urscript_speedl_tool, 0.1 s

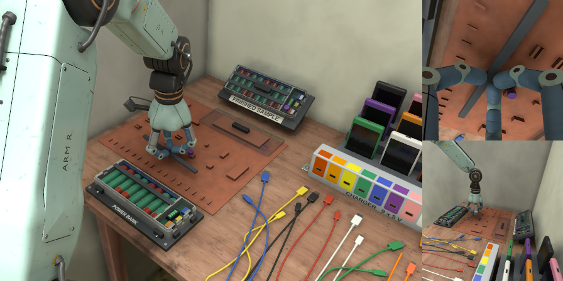R -73 582 688, 0 100 0, 67 0 74, 7, tips 0 -16 133, 8 6 131, -6 6 132. Camera 608, 2 62 78, 100 -4 0

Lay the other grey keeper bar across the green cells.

speedl(in_tool([-0.002, -0.010, -0.052, -0.04, -0.01, 0.00]), a=5)
rq_move(255)
set_thumb([0.000, 0.000, 0.000])
set_index([0.000, 0.000, 0.000])
set_middle([0.000, 0.000, 0.000])
